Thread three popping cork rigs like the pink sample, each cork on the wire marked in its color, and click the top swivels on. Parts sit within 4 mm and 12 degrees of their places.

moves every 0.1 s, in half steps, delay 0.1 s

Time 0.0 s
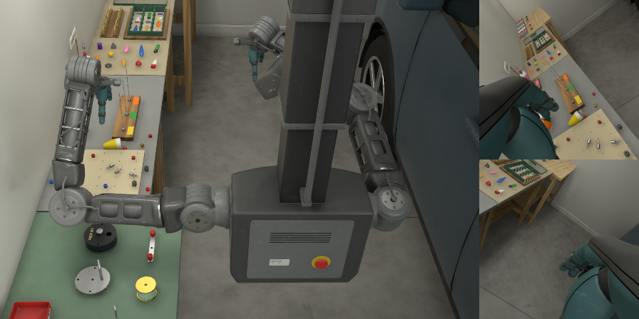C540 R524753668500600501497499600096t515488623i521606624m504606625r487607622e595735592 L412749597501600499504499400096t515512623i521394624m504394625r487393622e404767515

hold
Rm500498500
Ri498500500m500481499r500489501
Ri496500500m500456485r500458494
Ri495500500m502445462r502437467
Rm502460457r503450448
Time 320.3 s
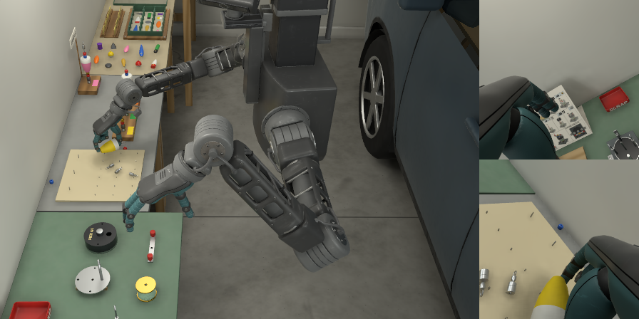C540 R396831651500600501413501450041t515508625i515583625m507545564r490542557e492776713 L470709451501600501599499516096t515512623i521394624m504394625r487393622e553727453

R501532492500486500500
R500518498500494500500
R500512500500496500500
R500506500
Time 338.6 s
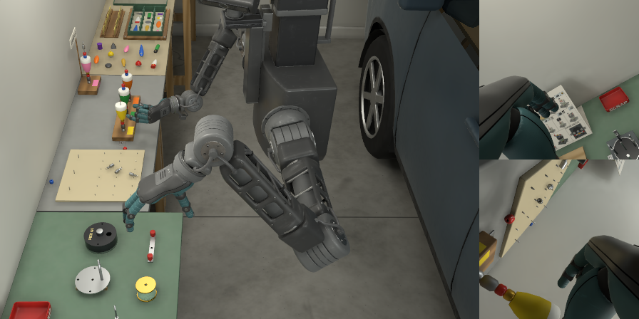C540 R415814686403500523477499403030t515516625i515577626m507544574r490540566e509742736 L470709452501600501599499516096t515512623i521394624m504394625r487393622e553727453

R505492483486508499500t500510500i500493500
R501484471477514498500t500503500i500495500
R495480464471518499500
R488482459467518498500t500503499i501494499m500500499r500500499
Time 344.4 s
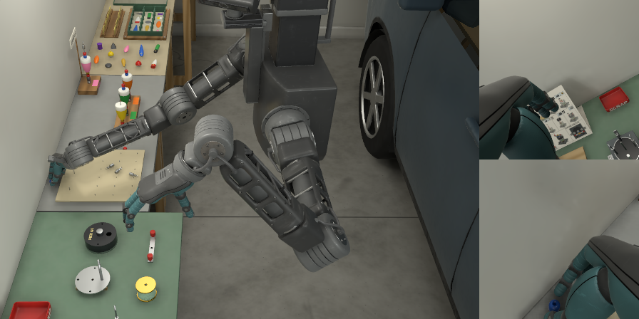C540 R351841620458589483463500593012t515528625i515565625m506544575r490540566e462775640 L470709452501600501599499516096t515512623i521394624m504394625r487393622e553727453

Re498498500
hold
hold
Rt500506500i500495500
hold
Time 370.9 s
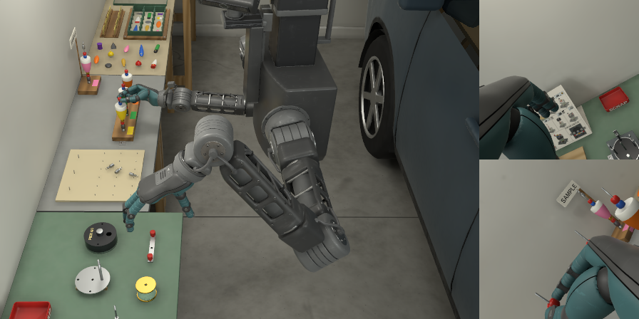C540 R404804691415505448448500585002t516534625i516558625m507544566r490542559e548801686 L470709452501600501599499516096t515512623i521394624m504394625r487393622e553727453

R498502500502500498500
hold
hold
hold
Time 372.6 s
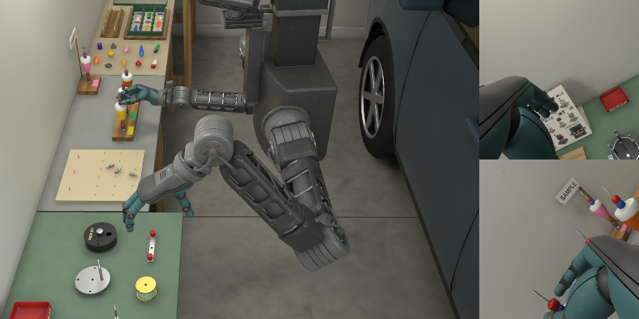C540 R404805691415509448447500585011t516528625i515565625m506543573r490540566e548800687 L470709452501600501599499516096t515512623i521394624m504394625r487393622e553727453

R502500502
R507498503
R516494509
R528488517
R533468522
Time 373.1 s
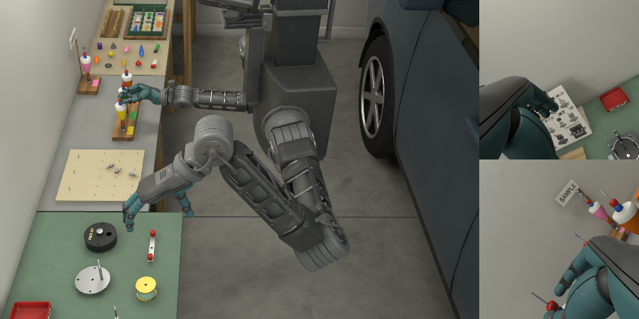C540 R406804692415509448447500585011t516529625i515565625m506543574r490540566e549799688 L470709451500600501599499516096t515512623i521394624m504394625r487393622e553727453

R532436518e534464542
R523426514
R514444510
R507470503
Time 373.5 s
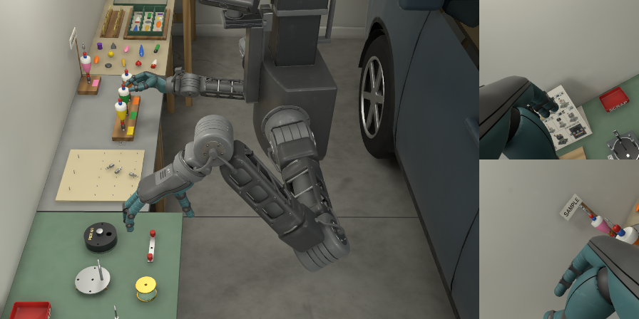C540 R412792696415509448447500585011t516529625i515565625m506543574r490540566e556793695 L470709452500600501599499516096t515512623i521394624m504394625r487393622e553727453

R502488500
hold
hold
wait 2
Rt499495500i499506501
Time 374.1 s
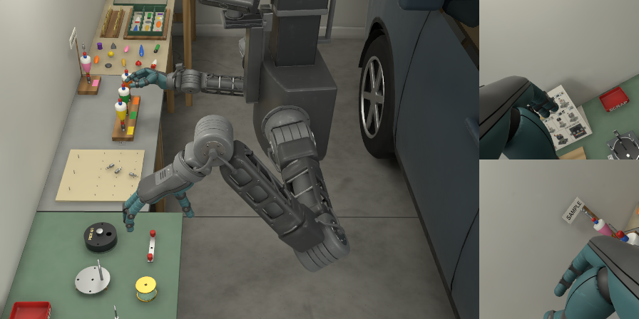C540 R413790696415509448447500585011t516529625i515565625m506543574r490540566e557791697 L470709452501600501599499516096t515512623i521394624m504394625r487393622e553727453

Rt499483502i499519502
Rt499470501i499531500
Rt500466498i500532497
Rt501476496i501521496
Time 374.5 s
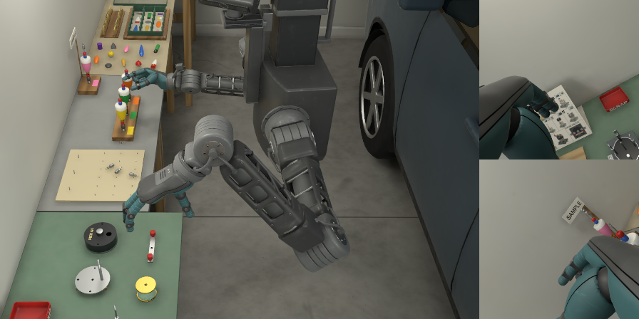C540 R413790696415509448447500585047t514506627i514591627m506543574r490540566e557791697 L470709452501600501599499516096t515512623i521394624m504394625r487393622e553727453

hold
hold
hold
hold
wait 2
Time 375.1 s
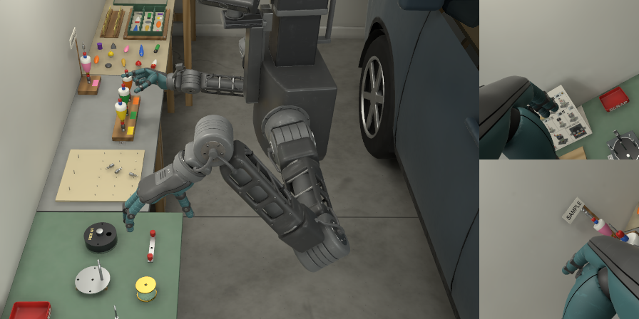C540 R413790696415509448447500585071t515488623i515604624m506543574r490540566e557791697 L470709452501600501599499516096t515512623i521394624m504394625r487393622e553727453

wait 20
R500496500
R500492500
R500484500
R500476500
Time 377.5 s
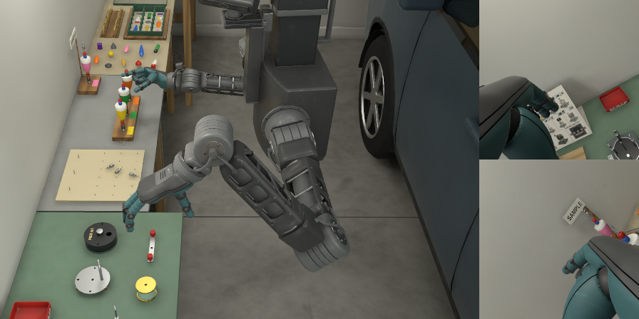C540 R413788696415509448447500585071t515488623i515604624m506543574r490540566e557791698 L470709452501600501599499516096t515512623i521394624m504394625r487393622e553727453

R500460500
R498448500
R498454502
R500468500
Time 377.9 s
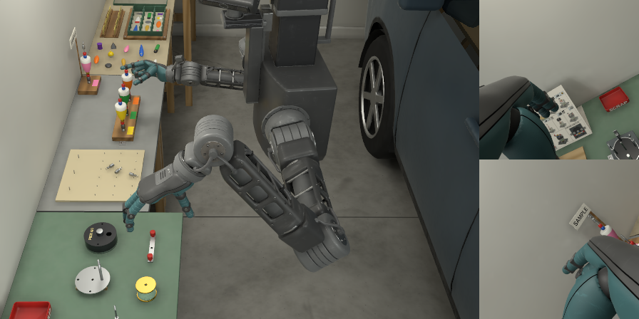C540 R413780696415509448447500585071t515488623i515604624m506543574r490540566e556789701 L470709452501600501599499516096t515512623i521394624m504394625r487393622e553727453

hold
hold
R500500500
hold
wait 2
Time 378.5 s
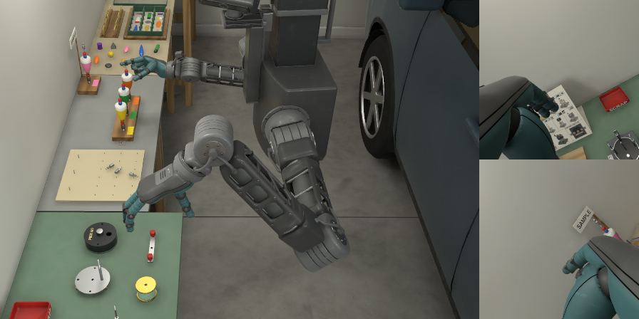C540 R413777696415509448447500585071t515488623i515604624m506543574r490540566e556787703 L470709452501600501599499516096t515512623i521394624m504394625r487393622e553727453

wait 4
R498500498
R495500493502498498500
R487498484506496497500
R481496473509494494500e475506507
R475496462513494492500e466514502
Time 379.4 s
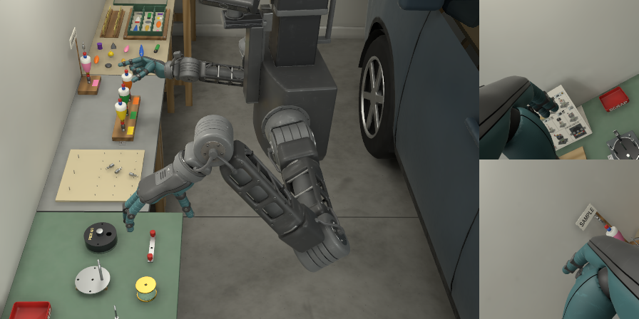C540 R411777694416511446446498584071t515488623i515604624m506543574r490540566e554787705 L470709452501600501599499516096t515512623i521394624m504394625r487393622e553727453

R470496449516490489500e458512506
R468496437522484488500e449508511
R468496427526478485500e444508515
R472496416531474482500e438506516
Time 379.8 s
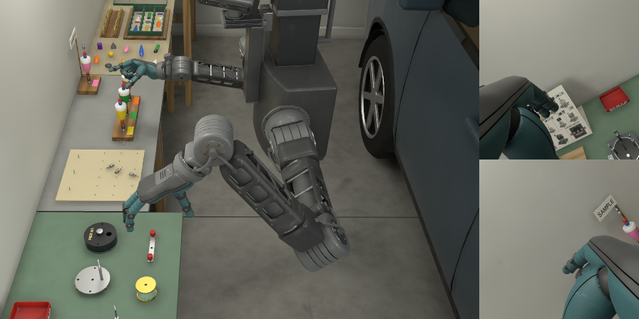C540 R405777682423525442438492578071t515488623i515604624m506543574r490540566e546790706 L470709452501600501599499516096t515512623i521394624m504394625r487393622e553727453

R479494408535468481500e432502517
R488494401541462482500e430498517
R499496398546456483500e428494517
R510496399550448485500e426488518
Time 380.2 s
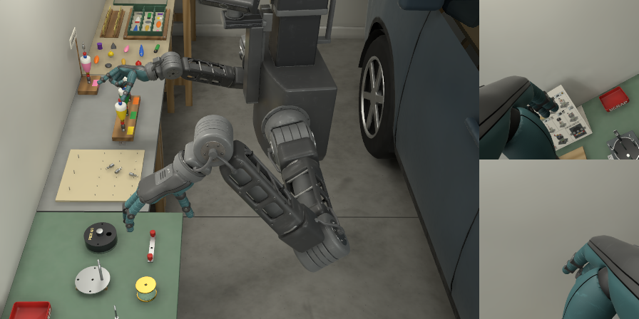C540 R403777662442551436420482558071t515488623i515604624m506543574r490540566e532791708 L470709452501600501599499516096t515512623i521394624m504394625r487393622e553727453

R523498402555442488500e426482518
R535498412555440490500e430478517
R545500423555438492500e432474517
R551502436556434496500e436472516
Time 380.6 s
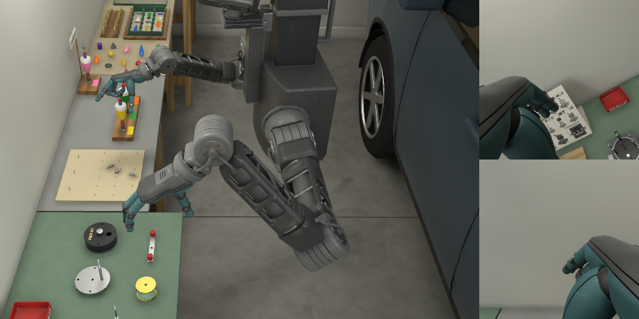C540 R409778643473578444404476513071t515488623i515604624m506543574r490540566e517788711 L470709452501600501599499516096t515512623i521394624m504394625r487393622e553727453

R556502449555434498500e442470515
R556502463551436499500e448470514
R554500476545440500500e455470510
R550500487540444499500e461472511
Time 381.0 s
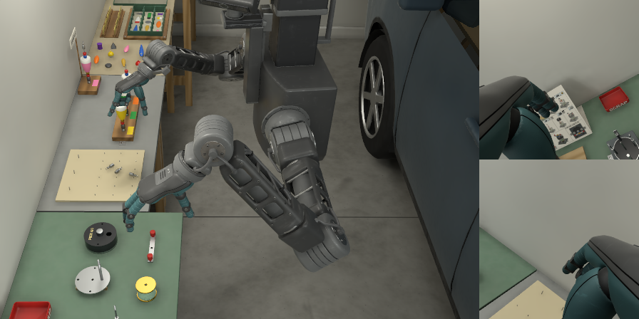C540 R422779634494596471410482460071t515488623i515604624m506543574r490540566e505782714 L470709452501600501599499516096t515512623i521394624m504394625r487393622e553727453

R546500494535450500500e467472510
R536500499529456501500e473476507
R529500501522466500500e481482506
R521500502516476499500e484486503
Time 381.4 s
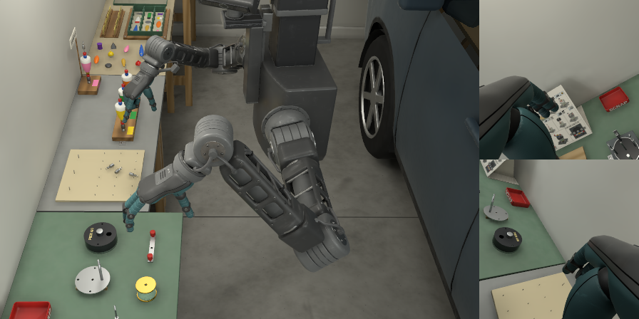C540 R431779634499600494429495429071t515488623i515604624m506543574r490540566e498776716 L470709452501600501599499516096t515512623i521394624m504394625r487393622e553727453

R514500501510484498500e490492502
hold
hold
hold
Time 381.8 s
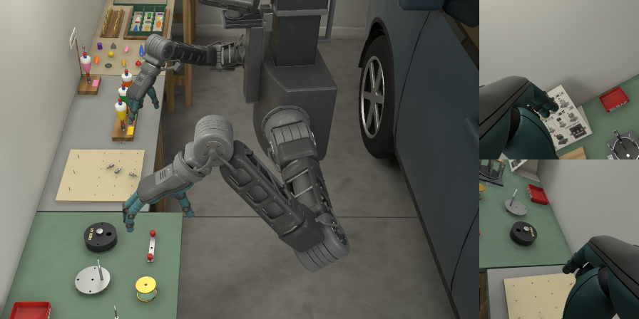C540 R433779635500600500436500423071t515488623i515604624m506543574r490540566e496774717 L470709452501600501599499516096t515512623i521394624m504394625r487393622e553727453

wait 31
R498506500t500506501i500496501
R494512501t500516501i500488501
R490526502t500517497i500488500
R484544501t500514492i500492498
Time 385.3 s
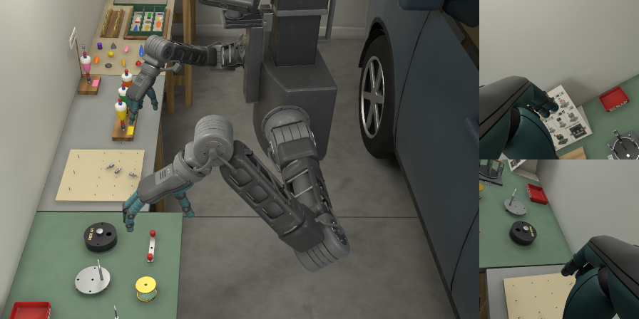C540 R433780635500600500436500423061t516495624i515598626m506543574r490540566e496774717 L470709452501600501599499516096t515512623i521394624m504394625r487393622e553727453

R474570501t500513484i500490488
R464590501t501510486i501488483
R458600502t501511491i501490485
R458602502t501511497i501491493
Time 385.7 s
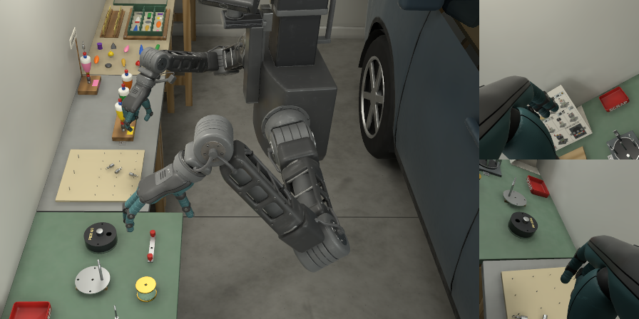C540 R427794635501600500436500423032t516515610i516581615m506543574r490540566e499778715 L470709452501600501599499516096t515512623i521394624m504394625r487393622e553727453

R460602501t501511499i501490499
R460602501t500504500i500497500
R460602501t499499499i500499499m500500498r500500499
R462598501t500497500i501495500m500501500r500500501
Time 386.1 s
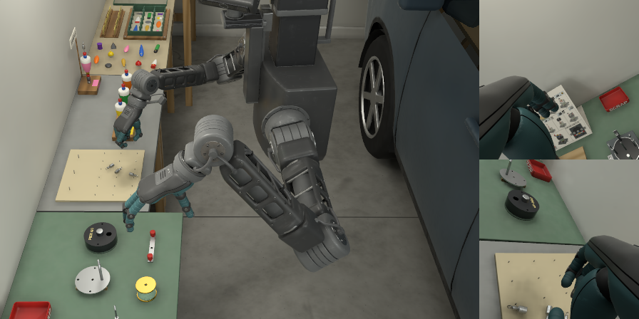C540 R419815635501600500436500423016t517526607i517570608m506543574r490540566e501783711 L470709452501600501599499516096t515512623i521394624m504394625r487393622e553727453

R473586499t500501500i500495500m500500501r500500501
R487568496t501503500i501496500m500500501
R497546494t500501500i500499500
R501528496t500502499i500497499m500500498r500500498
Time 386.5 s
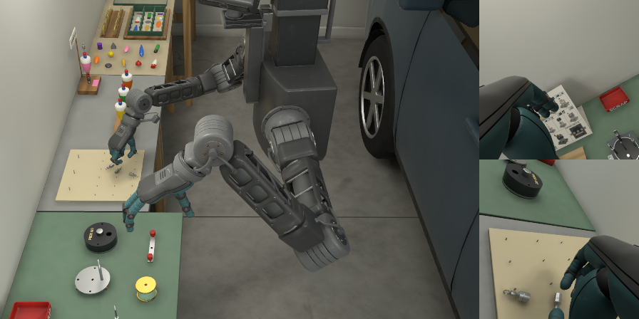C540 R413833635501600500436500423014t517526607i517567608m506543574r490540566e500788706 L470709452501600501599499516096t515512623i521394624m504394625r487393622e553727453

R504512497t500502500i500499500m500501500r500500499
Rt500501499i500498499m500501500
R500500500t500501500i500501500m500500501r500500501
hold
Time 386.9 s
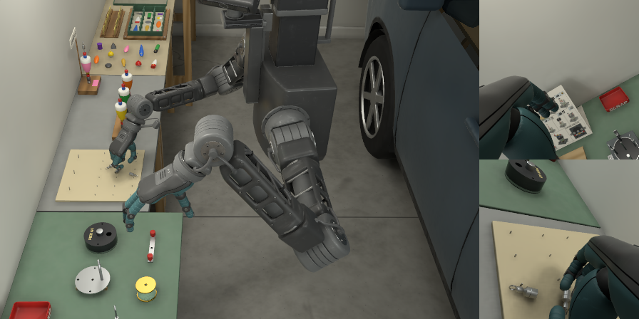C540 R413837634500600500436500423012t517528606i518565607m506544574r490540565e501789705 L470709452501600501599499516096t515512623i521394624m504394625r487393622e553727453

R502500498
R507504495
R512510488
R520520478500498502500
